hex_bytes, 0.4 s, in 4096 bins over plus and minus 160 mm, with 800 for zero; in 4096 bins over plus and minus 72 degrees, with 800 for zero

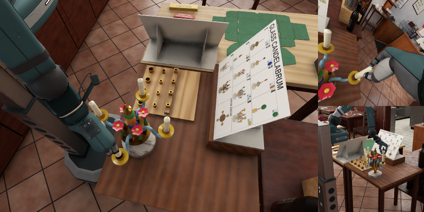R -157 502 174, 1 100 4, 64 2 -76, 7, tips 15 31 124, 16 61 125, 7 45 62. Base. Camera 799, -4 86 52, 100 5 0

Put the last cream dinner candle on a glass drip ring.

7F481083E8017FB806FFF800800800800800800800800800800800800
